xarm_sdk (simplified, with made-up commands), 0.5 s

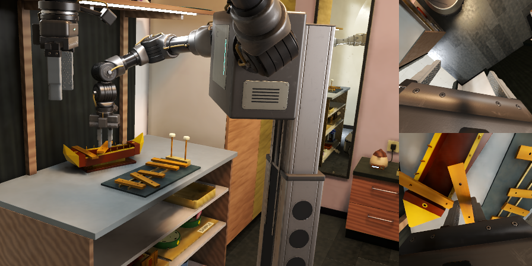R 493 -463 118, 0 1 -100, -99 14 0, 27. L 497 392 467, 0 0 -100, 0 100 0, 110. Base. Camera 350 1194 588, -14 -96 -24, -99 13 5
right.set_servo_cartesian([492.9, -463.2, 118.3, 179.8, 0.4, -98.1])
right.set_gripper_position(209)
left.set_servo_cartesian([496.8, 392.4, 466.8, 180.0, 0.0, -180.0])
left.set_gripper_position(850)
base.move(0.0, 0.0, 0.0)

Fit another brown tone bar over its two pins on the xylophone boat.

right.set_servo_cartesian([508.8, -500.9, 118.8, 180.1, 0.2, -76.6])
right.set_gripper_position(7)
left.set_servo_cartesian([496.6, 392.7, 466.9, 180.0, 0.0, -179.9])
base.move(-0.1, 0.0, 0.0)
